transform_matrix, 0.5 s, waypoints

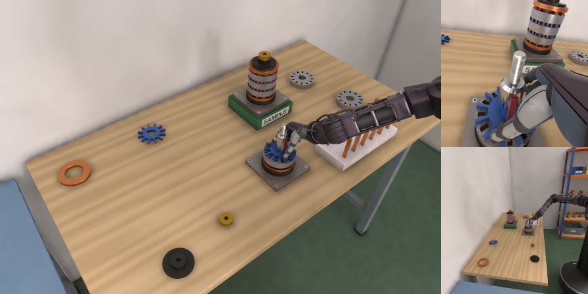R 553 -432 97, 45 25 -86, 52 -86 2, 51, tips 13 -4 105, 12 81 105, 5 37 56, -8 35 50, -18 34 44. Base. Camera 427 355 891, 27 -64 -72, -92 -38 0
matrix: 0.731 0.516 0.446 0.553 0.452 -0.856 0.250 -0.432 0.510 0.019 -0.860 0.097; gripper: 0.051; thumb: 0.013 -0.004 0.105; index: 0.012 0.081 0.105; middle: 0.005 0.037 0.056; ring: -0.008 0.035 0.050; little: -0.018 0.034 0.044
base: 0.000 0.000 0.000

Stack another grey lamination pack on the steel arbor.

matrix: 0.730 0.517 0.447 0.553 0.454 -0.856 0.249 -0.431 0.511 0.021 -0.859 0.197; gripper: 0.048; thumb: 0.013 -0.002 0.105; index: 0.012 0.081 0.106; middle: 0.005 0.037 0.061; ring: -0.008 0.034 0.055; little: -0.018 0.033 0.047
